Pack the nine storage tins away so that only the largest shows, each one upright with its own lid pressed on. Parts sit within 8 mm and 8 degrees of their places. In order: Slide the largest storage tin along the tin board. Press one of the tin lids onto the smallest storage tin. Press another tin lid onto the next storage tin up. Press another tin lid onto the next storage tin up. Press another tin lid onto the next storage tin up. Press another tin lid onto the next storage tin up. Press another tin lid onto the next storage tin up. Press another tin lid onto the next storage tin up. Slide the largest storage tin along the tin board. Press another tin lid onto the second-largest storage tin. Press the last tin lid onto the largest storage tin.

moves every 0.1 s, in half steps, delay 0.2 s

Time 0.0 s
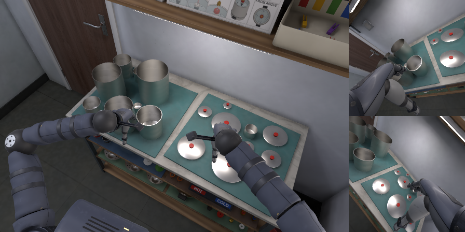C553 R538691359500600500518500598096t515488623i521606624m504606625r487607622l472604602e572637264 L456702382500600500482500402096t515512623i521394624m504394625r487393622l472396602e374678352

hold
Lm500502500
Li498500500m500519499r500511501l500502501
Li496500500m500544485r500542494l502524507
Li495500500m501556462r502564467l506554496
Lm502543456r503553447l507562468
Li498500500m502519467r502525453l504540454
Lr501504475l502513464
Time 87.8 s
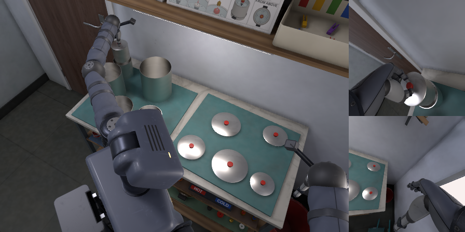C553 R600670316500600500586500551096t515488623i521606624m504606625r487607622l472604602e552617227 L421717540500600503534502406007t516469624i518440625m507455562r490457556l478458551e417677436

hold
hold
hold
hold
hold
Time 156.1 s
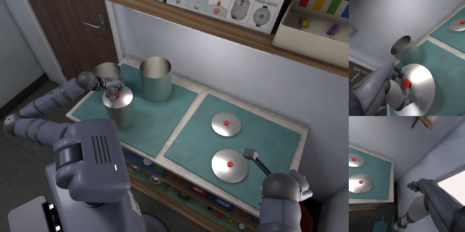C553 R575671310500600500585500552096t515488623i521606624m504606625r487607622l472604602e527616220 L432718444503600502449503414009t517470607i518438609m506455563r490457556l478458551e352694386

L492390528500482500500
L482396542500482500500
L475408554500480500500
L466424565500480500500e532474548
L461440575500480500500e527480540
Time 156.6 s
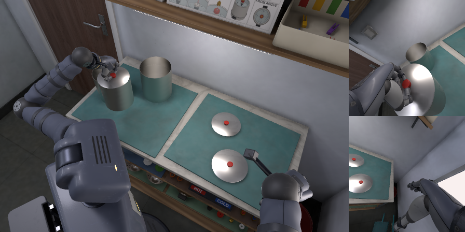C553 R575671310500600500585500552096t515488623i521606624m504606625r487607622l472604602e527616220 L430691452502600503463503407009t516470607i518438609m506455563r490457556l478458551e359686401

L458458585502480499500e522484531
L455474590503480501500e518486524
L454492592503482501500e514492517
L453506590503484501500e510494512
L459516580503484501500e510494512
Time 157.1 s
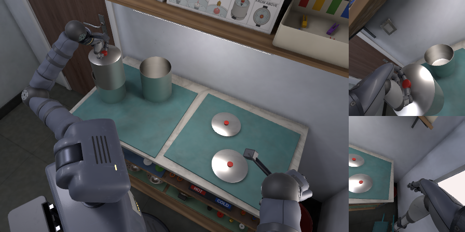C553 R575670310500600500585500552096t515488623i521606624m504606625r487607622l472604602e527616220 L419680475502600503481503402009t515470607i518438609m506455563r490457556l478458551e365682409

L464520566503486501500e506496506
L473518548502490499500e506498506
L483510533502492499500
L492502515
hold
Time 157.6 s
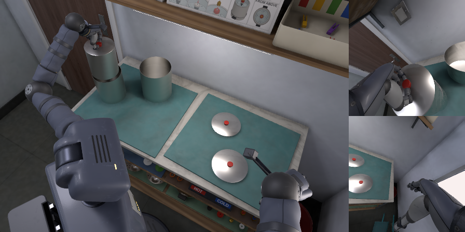C553 R575671310500600500585500552096t515488623i521606624m504606625r487607622l472604602e527616220 L409687493502600502493502400009t515470607i518438609m506455563r490457556l478458551e367681411

hold
hold
hold
hold
L501490496
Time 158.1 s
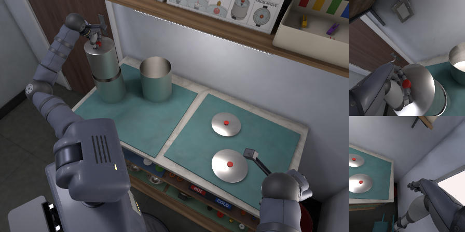C553 R575671310500600500585500552096t515488623i521606624m504606625r487607622l472604602e527616220 L408688495502600503494503400009t515470607i518438609m506455563r490457556l478458551e367681411

L500488494
hold
hold
hold
hold
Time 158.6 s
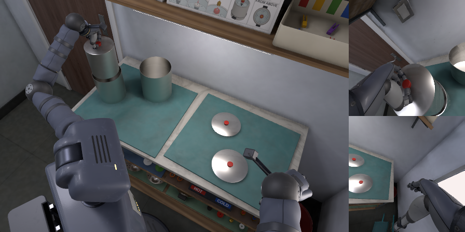C553 R575671310500600500585500552096t515488623i521606624m504606625r487607622l472604602e527616220 L408687495502600503494503400009t515470607i518438609m506455563r490457556l478458551e367681411

hold
hold
L503492497501500497500
L502496499500500494500
L502502499
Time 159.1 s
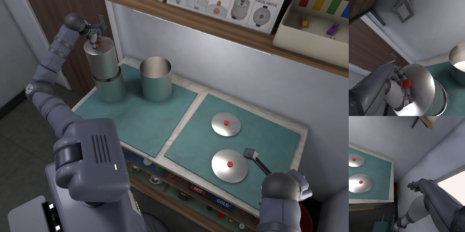C553 R575671310500600500585500552096t515488623i521606624m504606625r487607622l472604602e527616220 L408687495502600503494503400009t515470607i518438609m506455563r490457556l478458551e367681411

L501508497
L501520496
L499532496
L499544496
L499554496
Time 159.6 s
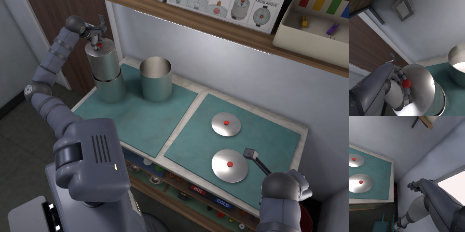C553 R575671310500600500585500552096t515488623i521606624m504606625r487607622l472604602e527616220 L408691495504600503494503400009t515470607i518438609m506455563r490457556l478458551e366681410

L499560496
L501562496e485514480
L501560496e488516483
L501558496
L499560496
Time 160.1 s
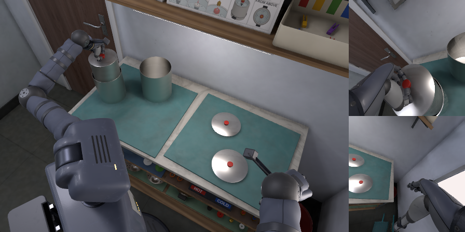C553 R575671310500600500585500552096t515488623i521606624m504606625r487607622l472604602e527616220 L408711495504600503494503400009t515470607i518438609m506455563r490457556l478458551e361684404

L499560496
L499556496
L499550496
L499540498e499510496
L501528497
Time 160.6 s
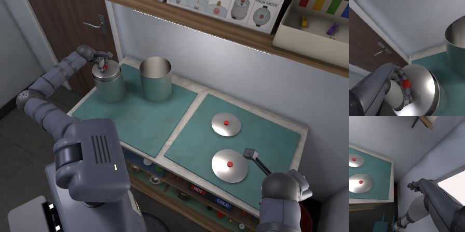C553 R575671310500600500585500552096t515488623i521606624m504606625r487607622l472604602e527616220 L408729495504600503494503400009t515470607i518438609m506455563r490457556l478458551e359685402

L501512497
L501508496t503482491i504518489
L501502496t501494497i501507497
Lt500501500i500499500
Lt500502500i500499500
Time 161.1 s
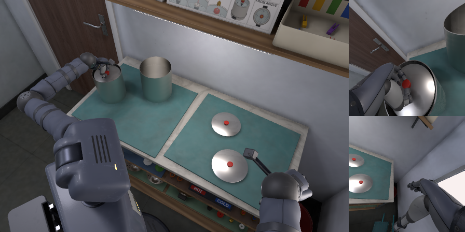C553 R575671310500600500585500552096t515488623i521606624m504606625r487607622l472604602e527616220 L408736495505600504494504400009t515470607i518437609m506455563r490457556l478458551e359686402

L499500498t500504501i500498500
Lt500505499i500497499
Lt500509498i499490498m500501505r500501502l501502502
Lt501509499i499490498m500502507r500502506l500501503
Lt501504500i499495499m500501508r500501504l500501504
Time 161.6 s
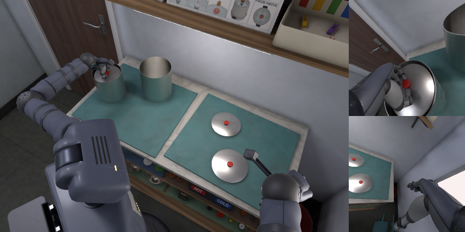C553 R575671310500600500585500552096t515488623i521606624m504606625r487607622l472604602e527616220 L408736495505600503494504400016t515475607i517433609m506455563r490457556l478458551e360686402

L498502501m500500506r500501503l500501503
L499504503t501498500i500502500m500500505r500500502l501502504
hold
Lr500500502l501501504
Lr500500502l500500502
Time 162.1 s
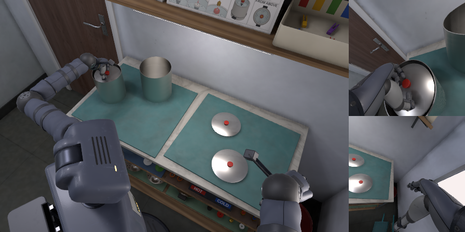C553 R575671310500600500585500552096t515488623i521606624m504606625r487607622l472604602e527616220 L408736495505600503494503400024t516480606i516426608m506456572r490459561l478460556e360686402

Lr500500502
L500498500r500500502
L500488500
L500476500r500501501
L500458500501500502500
L510448497501502502500t501495500i501505500
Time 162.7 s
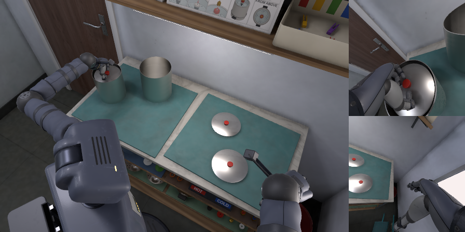C553 R575671310500600500585500552096t515488623i521606624m504606625r487607622l472604602e527616220 L408735495504600503494503400023t517479606i516427608m506457574r490459565l478461559e359686402

L533450492499506503500
L560456485499512503500i501505500
L584464480499518503500t500498500i500503500
L598472477499520503500e527494533
L603480475499522503500t500498500e533494538
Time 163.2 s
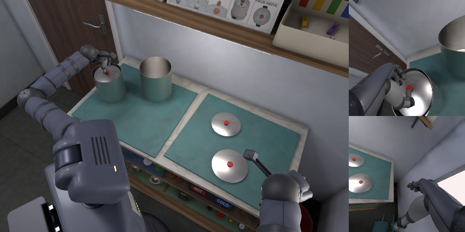C553 R575671310500600500585500552096t515488623i521606624m504606625r487607622l472604602e527616220 L417722493503600503488503401016t517475606i517432608m506457574r490460566l478461559e362683406

L605488473498524501500t500499499i501504499e535492537
L604496471498526501500t500501500i500501500
L603504473499526503500t500498499i500503499
L601512474499524503500t500500501i499498501
L593520476498520501500
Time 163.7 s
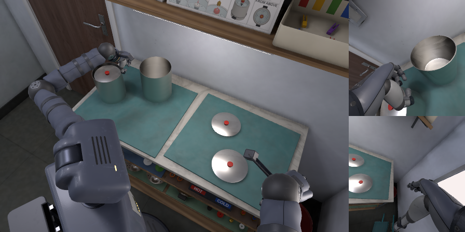C553 R575671310500600500585500552096t515488623i521606624m504606625r487607622l472604602e527616220 L444719486501600501466501406013t517474606i518435607m506457574r490460566l478461559e372680416

L574526481500516500500
L550522486500512500500
L523510493
L506502498
hold
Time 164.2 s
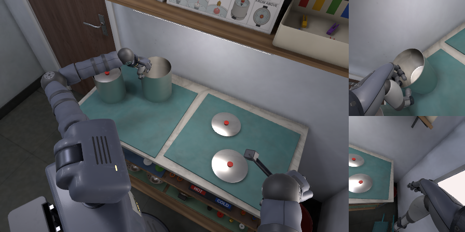C553 R575671310500600500585500552096t515488623i521606624m504606625r487607622l472604602e527616220 L464724481499600500452500412013t517473607i517433608m506457574r490460566l478461559e381678422

hold
hold
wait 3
L500504500
L501508502
L500518500
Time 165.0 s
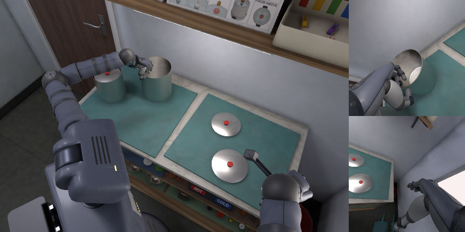C553 R575671310500600500585500552096t515488623i521606624m504606625r487607622l472604602e527616220 L464725481500600500452500412013t517473607i517433608m506457574r490460566l478461559e381678422

L500524500
L500526500
L500524500t500495500i500505500
L500516500i501506500
L500508500
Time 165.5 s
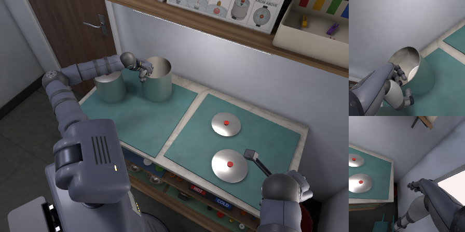C553 R575671310500600500585500552096t515488623i521606624m504606625r487607622l472604602e527616220 L464730481500600500452500412013t517473607i517433608m506457574r490460566l478461559e381678423

Li501506500
L499500498t500499500i500506500
Lt500499500i500506500
Lt500497499i500506499
Lt500496499i501506499
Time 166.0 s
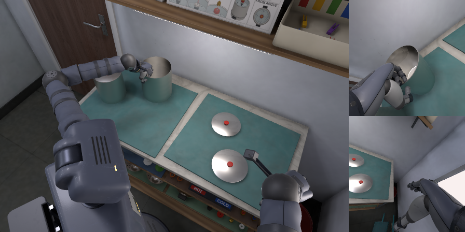C553 R575671310500600500585500552096t515488623i521606624m504606625r487607622l472604602e527616220 L464732481500600500452500412002t517467607i518443609m507457574r490460566l478461559e381678423

Li500501499
Lt500497500
Lt500497500
Lt500497501
L500496500t500496500
L500492500t500496500
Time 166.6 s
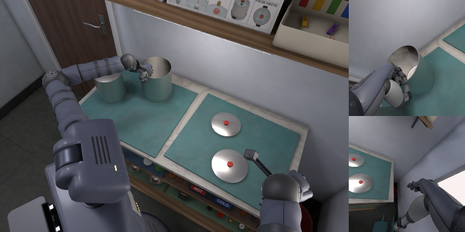C553 R575671310500600500585500552096t515488623i521606624m504606625r487607622l472604602e527616220 L464732481500600500452500412000t517462606i519445608m507457574r490460566l478461559e381678423

L497492497t500500499
L494496489t501496497i501505498m500500499r500500499l501500499
L491498484t501492494i502510494m500500497r500500497l501499497
L486500477t502489493i503512492
L483498468m500500497r500500497
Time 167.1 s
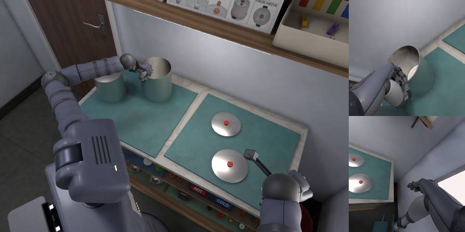C553 R575671310500600500585500552096t515488623i521606624m504606625r487607622l472604602e527616220 L464731479500600500452500412000t518459605i519445608m507456573r490460565l479461558e379678422

L482498462i503512493m500500497r500500497l500500498
L479498461m500500497l500500498e471514476
L479498461m500500497r500500497l500500498
L480498462m500500497r500500497l500499498
L479498461
